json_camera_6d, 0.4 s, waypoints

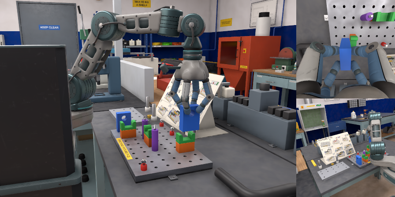R 140 30 811, 0 97 22, 45 -20 87, 37, tips 0 -29 156, 27 0 156, 0 28 156, -28 0 156. Base. Camera 401, -1 -98 -22
{"arm": {"position": [0.140, 0.030, 0.811], "rotation": [-0.895, -0.099, 0.434, 0.445, -0.202, 0.872], "gripper": 0.037, "thumb": [0.000, -0.029, 0.156], "index": [0.027, 0.000, 0.156], "middle": [0.000, 0.028, 0.156], "ring": [-0.028, 0.000, 0.156]}, "base": [0.000, 0.000, 0.000]}

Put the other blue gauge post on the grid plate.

{"arm": {"position": [0.157, 0.092, 0.784], "rotation": [-0.895, -0.094, 0.436, 0.446, -0.201, 0.872], "gripper": 0.022, "thumb": [0.000, -0.018, 0.151], "index": [0.009, 0.000, 0.147], "middle": [0.000, 0.009, 0.147], "ring": [-0.009, 0.000, 0.147]}, "base": [0.000, 0.000, 0.000]}
